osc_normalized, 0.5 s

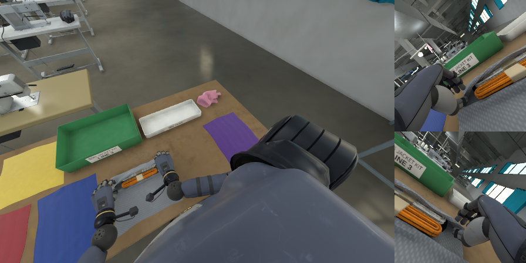R 430 -64 37, 56 -10 -82, 81 -14 57, 14, tips 15 34 123, 21 62 125, 4 63 125, -12 60 122, -28 64 109. L 458 172 37, 56 -10 -82, -81 15 -57, 14, tips 15 -34 123, 21 -62 125, 4 -64 125, -13 -62 122, -29 -64 109. Base. Head -40 56. Camera 105 -45 700, 43 -36 -83, -64 -77 0

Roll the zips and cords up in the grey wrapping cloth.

[-0.096, 0.017, 0.113, 0.019, 0.104, 0.000, 0.45, 0.001, -0.003, -0.001, 0.000, 0.001, 0.001, 0.000, 0.000, 0.000, 0.000, 0.006, 0.000, 0.004, 0.006, 0.000, -0.092, 0.021, 0.111, 0.007, 0.107, 0.010, 0.46, 0.001, -0.002, 0.003, -0.001, -0.003, -0.001, 0.000, 0.000, 0.000, 0.000, -0.031, 0.006, -0.005, -0.021, 0.000, 0.000, 0.000, 0.000, 0.000, 0.000]
